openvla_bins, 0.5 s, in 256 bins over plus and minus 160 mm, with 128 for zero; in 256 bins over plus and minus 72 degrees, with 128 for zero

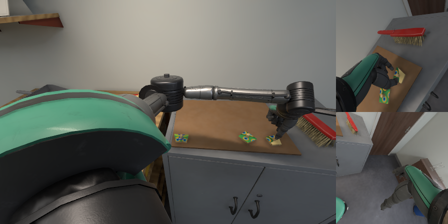R 406 224 -89, 7 80 60, 86 -35 37, 96, tips 15 -12 123, 21 106 124, 4 106 125, -13 107 122, -28 104 102. L 401 73 521, 6 80 60, -58 51 -63, 15, tips 15 -26 125, 15 -68 125, 6 -43 74, -10 -40 66, -22 -39 59. Base. Head 60 35. Camera 1358, -7 -80 -60

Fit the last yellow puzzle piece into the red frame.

128 128 128 128 128 128 255 128 128 128 128 128 128 128 128 128 128 128 128 128 128 128 128 131 130 128 128 128 41 128 128 128 128 128 128 128 128 128 128 128 128 128 128 128 128 128 128 128 128
